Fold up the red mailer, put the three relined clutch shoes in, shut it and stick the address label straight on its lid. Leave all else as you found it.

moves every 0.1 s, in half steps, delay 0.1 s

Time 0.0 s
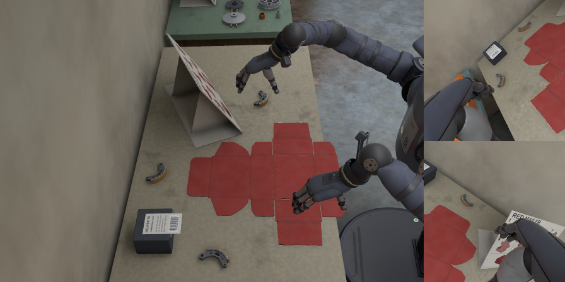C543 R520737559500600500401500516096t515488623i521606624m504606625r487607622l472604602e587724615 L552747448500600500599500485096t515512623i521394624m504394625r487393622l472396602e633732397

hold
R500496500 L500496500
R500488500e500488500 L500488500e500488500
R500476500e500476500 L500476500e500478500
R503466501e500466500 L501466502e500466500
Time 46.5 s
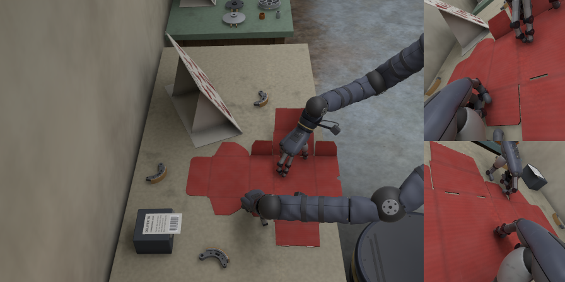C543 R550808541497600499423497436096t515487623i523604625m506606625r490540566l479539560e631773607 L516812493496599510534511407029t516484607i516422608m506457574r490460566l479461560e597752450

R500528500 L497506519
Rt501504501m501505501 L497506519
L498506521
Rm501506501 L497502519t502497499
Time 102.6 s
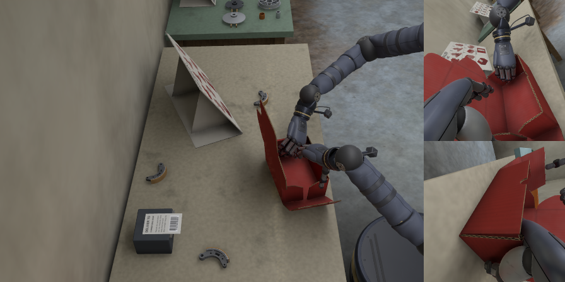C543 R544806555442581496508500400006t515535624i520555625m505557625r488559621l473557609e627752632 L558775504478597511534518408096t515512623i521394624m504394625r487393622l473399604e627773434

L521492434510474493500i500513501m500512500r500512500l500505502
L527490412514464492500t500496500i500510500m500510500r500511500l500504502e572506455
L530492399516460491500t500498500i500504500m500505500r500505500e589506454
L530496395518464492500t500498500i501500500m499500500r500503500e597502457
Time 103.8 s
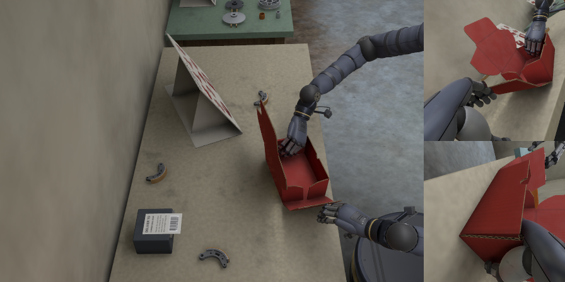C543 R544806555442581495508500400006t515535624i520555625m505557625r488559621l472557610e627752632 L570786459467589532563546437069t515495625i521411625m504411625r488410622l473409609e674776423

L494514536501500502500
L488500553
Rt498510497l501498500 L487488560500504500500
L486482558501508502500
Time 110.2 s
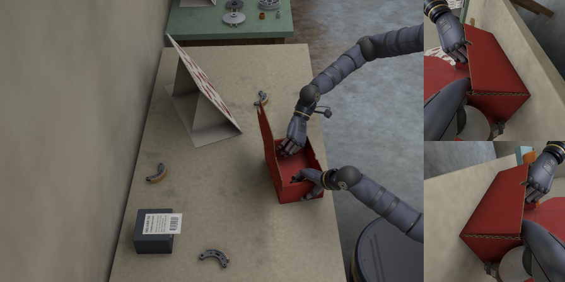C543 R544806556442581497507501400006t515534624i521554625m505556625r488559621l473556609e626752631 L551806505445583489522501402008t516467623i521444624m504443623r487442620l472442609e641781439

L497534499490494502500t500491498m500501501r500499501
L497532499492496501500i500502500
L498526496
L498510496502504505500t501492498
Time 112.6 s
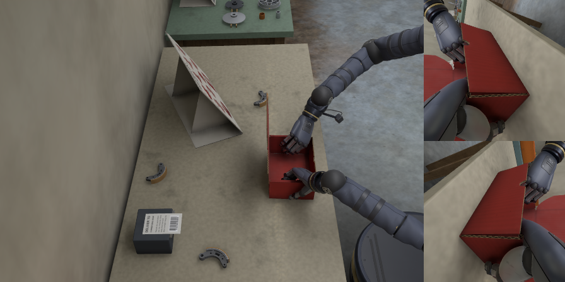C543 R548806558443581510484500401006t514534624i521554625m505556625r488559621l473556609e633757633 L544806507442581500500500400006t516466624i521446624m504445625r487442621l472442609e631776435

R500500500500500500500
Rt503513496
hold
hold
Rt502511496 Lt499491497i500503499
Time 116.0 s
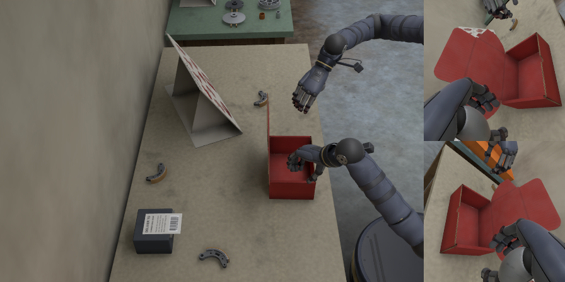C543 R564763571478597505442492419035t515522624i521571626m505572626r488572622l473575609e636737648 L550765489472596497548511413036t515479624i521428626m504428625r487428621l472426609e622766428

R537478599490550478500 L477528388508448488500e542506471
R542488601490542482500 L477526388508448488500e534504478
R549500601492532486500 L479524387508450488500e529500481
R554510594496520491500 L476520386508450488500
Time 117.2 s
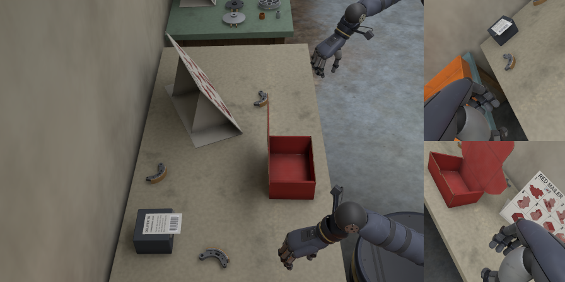C543 R587761612500600500410500457035t515522624i521571626m505572626r488572622l473575609e677702662 L538776428500600500600500492036t515479624i521428626m504428625r487428621l472426609e633763416

L501500502500500500500
hold
hold
hold
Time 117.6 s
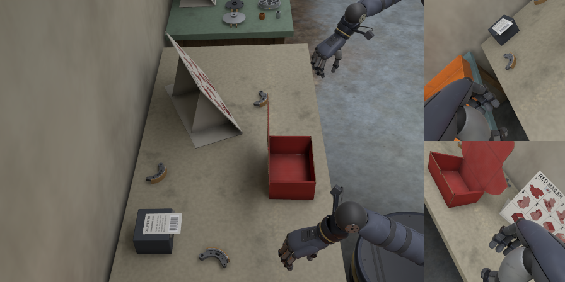C543 R587761612500600500410500457035t515522624i521571626m505572626r488572622l473575609e677703662 L539776428500600500600500493036t515479624i521428626m504428625r487428621l472426609e633763416

R503498501
hold
hold
hold
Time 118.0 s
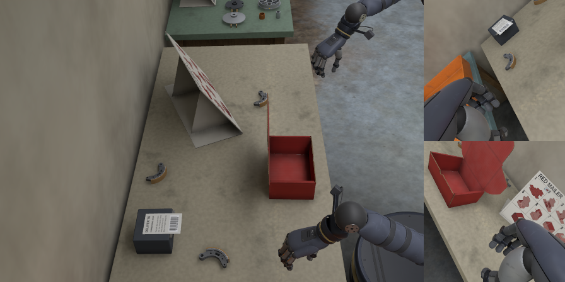C543 R587761612500600500410500457035t515522624i521571626m505572626r488572622l473575609e678702662 L539776428500600500600500493036t515479624i521428626m504428625r487428621l472426609e633763416

hold
Le508478473
Le513458450
L501500497e513450446
Le511448451
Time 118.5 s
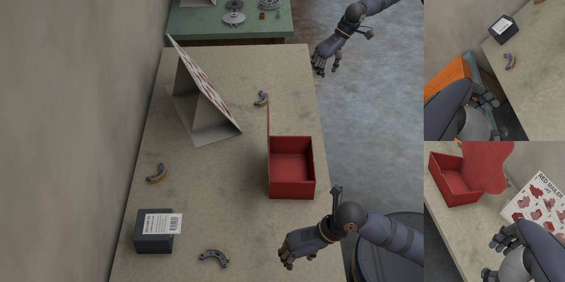C543 R587761612500600500410500457035t515522624i521571626m505572626r488572622l473575609e678702662 L539776428500600500600500492036t515479624i521428626m504428625r487428621l472426609e634759411

Le509446457
Le506458469
hold
hold
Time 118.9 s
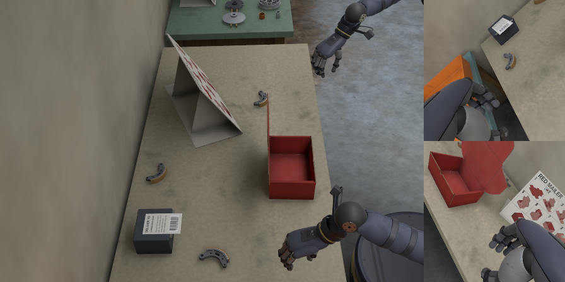C543 R587761612500600500410500457035t515522624i521571626m505572626r488572622l473575609e678702662 L539776428500600500600500492036t515479624i521428626m504428625r487428621l472426609e636749402

L500500500
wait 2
B503500496
B512500485
B525499470
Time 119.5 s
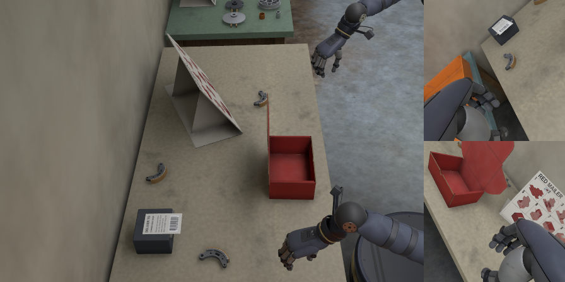C543 R587761612500600500410500457035t515522624i521571626m505572626r488572622l473575609e678702662 L538776428500600500600500492036t515479624i521428626m504428625r487428621l472426609e635748402

L493504503 B537499455
L490504507 B547498445
R495504504 B555497436
R502500504 B560496429
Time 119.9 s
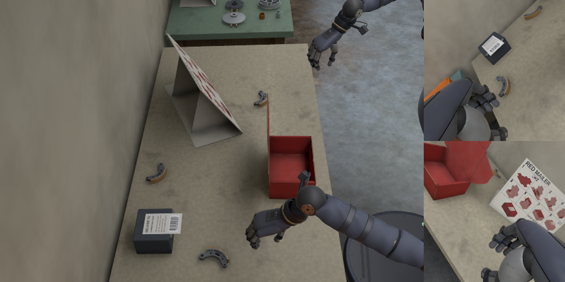C543 R584761625500600500405500468035t515522624i521571626m505572626r488572622l473575609e680702664 L514776448500600500598500480036t515479624i521428626m504428625r487428621l472426609e607748410

L500500504 B562496427
B561496428
B558496431
L502498499 B553496437
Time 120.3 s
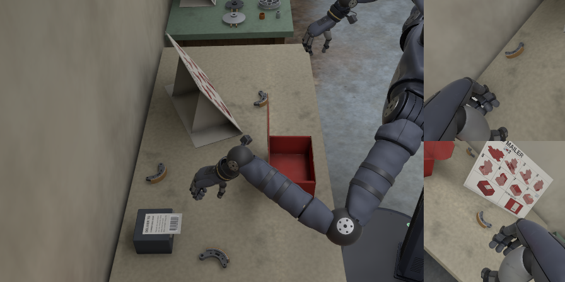C543 R583761650500600500401500489035t515522624i521571626m505572626r488572622l473575609e685702666 L476776493500600500592500460036t515479624i521428626m504428625r487428621l472426609e559749435

B545497448
L505496496 B535498461
R503498497 B523499475
R502498495 B511499488
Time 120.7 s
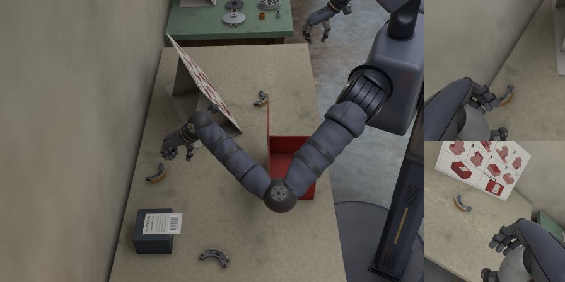C543 R586761668500600499400500506035t515522624i521571626m505572626r488572622l473575609e689702667 L454776531500600500584500445036t515479624i521428626m504428625r487428621l472426609e526748460

L503498492
R502496495
hold
hold
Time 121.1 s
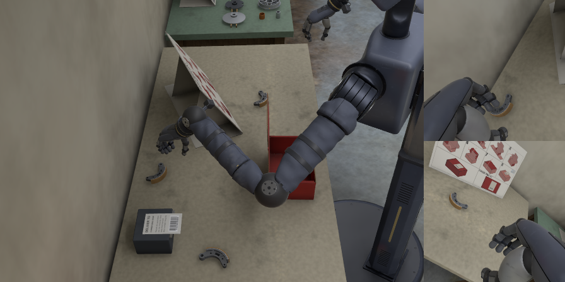C543 R586761670500600500400500507035t515522624i521571626m505572626r488572622l473575609e689702668 L452776535500600500583500444036t515479624i521428626m504428625r487428621l472426609e523748463

hold
hold
hold
hold
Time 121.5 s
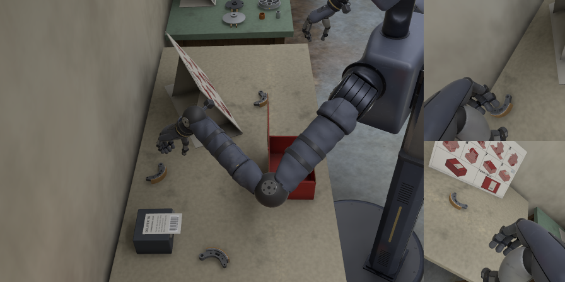C543 R586761670500600500400500508035t515522624i521571626m505572626r488572622l473575609e689702668 L452776535500600500582500443036t515479624i521428626m504428625r487428621l472426609e523748463

hold
B500500500
Lt500502500i500496500m500499500
Lt499511502i501486502m500492502r500509496l501504500
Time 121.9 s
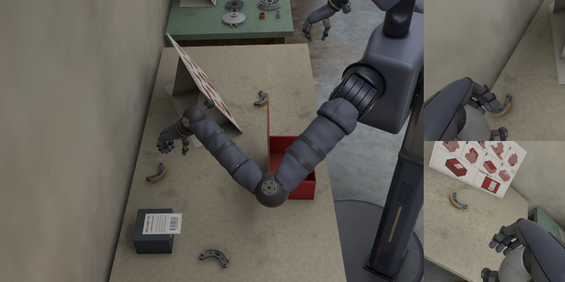C543 R586761670500600500400500508035t515522624i521571626m505572626r488572622l473575609e689702668 L452776535500600500582500443036t515479624i521428626m504428625r487428621l472426609e523748463

Lt500523501i502479501m501480502r501523482l504521492
Lt500527499i503474498m502472500r502529462l507534474
Lt500522497m502475498r502520453l505528458
Lt500512497i501489498r501508470l502512465
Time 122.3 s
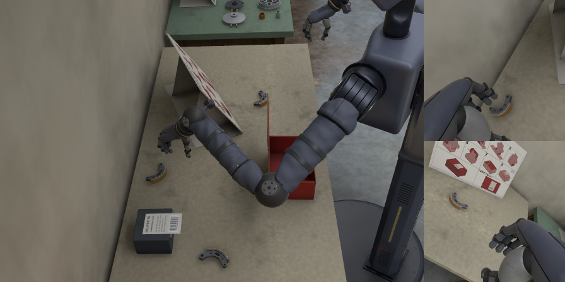C543 R586761670500600500400500508035t515522624i521571626m505572626r488572622l473575609e689702668 L452776535500600500582500443078t515500626i523406627m505408627r489453600l477449599e523748463

Ll500501479
Lr500500498
Li500499500r500500498l500500496
hold
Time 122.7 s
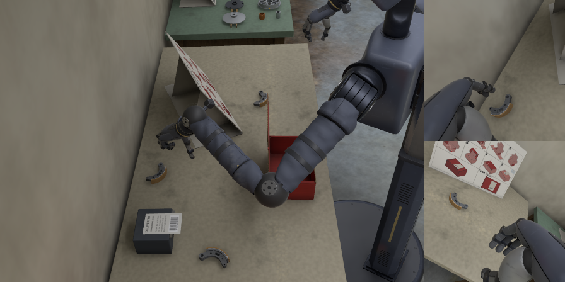C543 R586761670500600500400500508035t515522624i521571626m505572626r488572622l473575609e689702668 L452776535500600500582500443096t515512623i524395624m506394625r490461570l479461562e523748463

Lr500500498
Rt500498501i500504501m500502500
Rt500489502i501514502m500509501r500492497l500496499 Lr500500498
Rt500477501i502522501m501520502r501477481l503480493 Lr500499499
Rt500472498i502527498m501528500r502470461l506467475 Lr500499499
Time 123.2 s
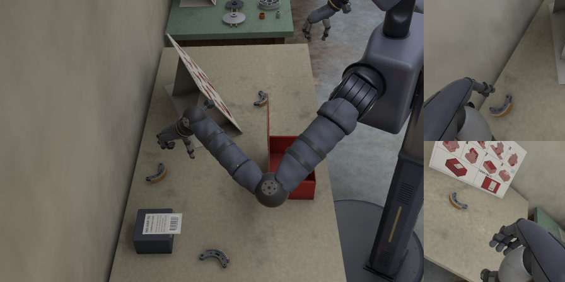C543 R586761670500600500400500508043t515518625i521577627m504575626r488570621l473573609e689702668 L452776535500600500582500443096t515512623i524395624m506394625r490460567l478461560e523748463

Rt500478496i502518497m502524498r502479452l505472459
Rt500488497i501511497r501492470l502486463
Rt500495499l500498478
Rm500502500r500500498
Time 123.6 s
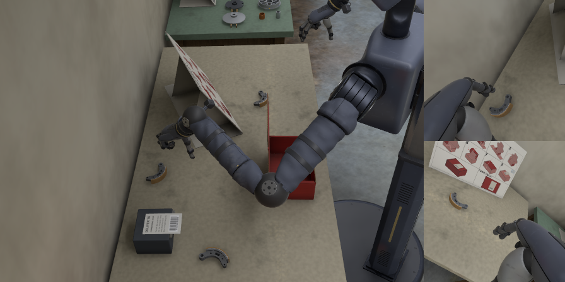C543 R586761670500600500400500508096t515490623i524604625m506604625r490540571l479538569e689702668 L452776535500600500582500443096t515512623i524395625m506394625r490460566l478461560e523748463

Rr500500498l500501497
Rr500500498l501500498
Rr500500498 Lt500494502i500503501m500503500
Rr500500498 L493504499t500484502i500511501m500511500
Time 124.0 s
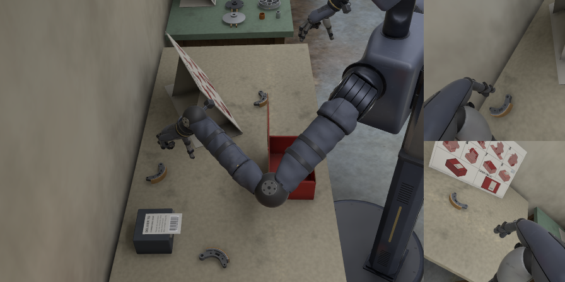C543 R586761670500600500400500508096t515488623i524606624m506606625r490540568l479539560e689702668 L452776535500600500582500443096t515512623i524395625m506394625r490460566l478461560e523748463

L486508498500502500500t500484501i500512500m500512500
Rr500501499 L479512498t500489500i500510499m500512500
L472516497500504500500t500491499i500510499m500512500
L463520496500504500500t500488500i500513500m500512500
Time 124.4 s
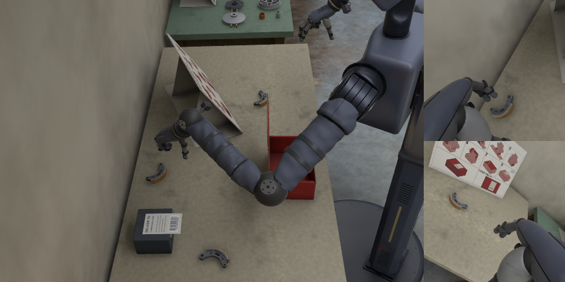C543 R586761670500600500400500508096t515488623i524606624m506606625r490540567l479539559e689702668 L448778535500600500582500442071t515495625i524409625m506408625r490460566l478461560e522749465

L457522497500504500500t500494500i500512500m500512500
L455524496500506500500t500496500i500505500m500505500
L455526496t500497500i500503500m500505500
L461522495501504502500t500501500i500500501m501500500
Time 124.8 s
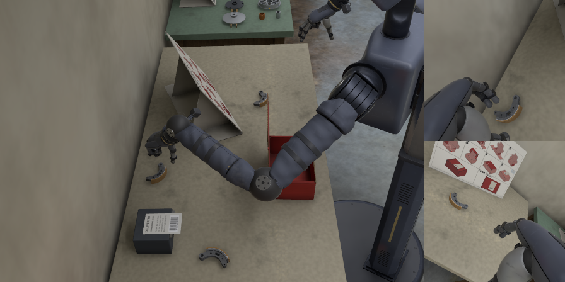C543 R586761670500600500400500508096t515488623i524606624m506606625r490540567l479539559e689702668 L439783534501600500579500439050t515486624i524422625m506420625r490460566l478461560e519750470

L465518496501504502500t500497500i500503500m500503500r500500499l501499499
L472514497500504500500t500499500i500501500m500501500l501500500
L479512498t500494499i500503499m500503499l500500499
L488506499t500499500i500499500m501500500l500500501
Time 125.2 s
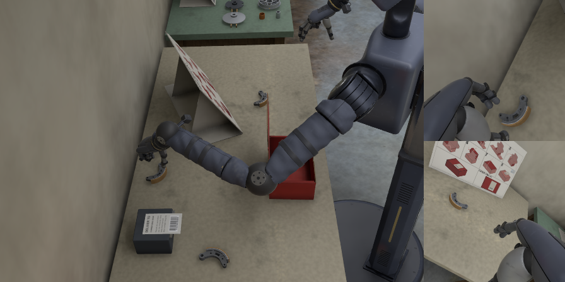C543 R586761670500600500400500508096t515488623i524606624m506606625r490540567l479539559e689702668 L432787533501600500578500437046t515484624i524424625m506423625r490460566l479461560e516750475

Lm500499500l500500501
L500500500l501500500
Lt500501500
hold
L502512505r500500501
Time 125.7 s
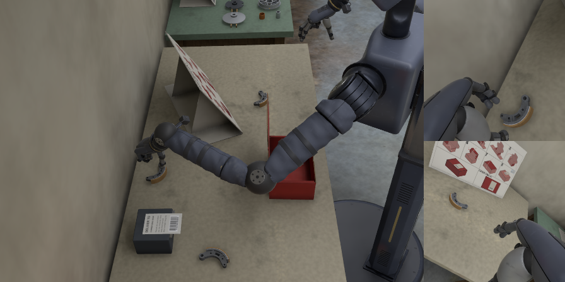C543 R586761670500600500400500508096t515488623i524606624m506606625r490540567l479539559e689702668 L431787533500600500578500437046t515483624i524423625m506422625r490460566l479461560e516750476

L503528512500502500500
L505546515
L505558517
L505562515
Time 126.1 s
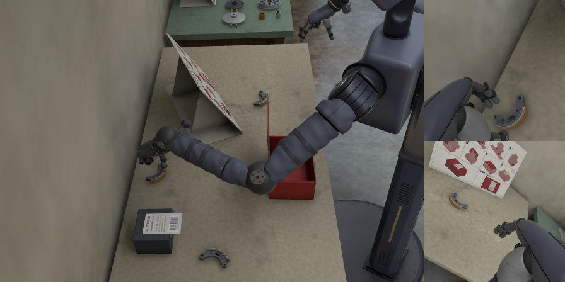C543 R586761670500600500400500508096t515488623i524606624m506606625r490540567l479539559e689702668 L432794535501600500577500436046t515484624i524423625m506422625r490460566l479461559e517752478

L502558505
L501546502
L500534500
L500518500
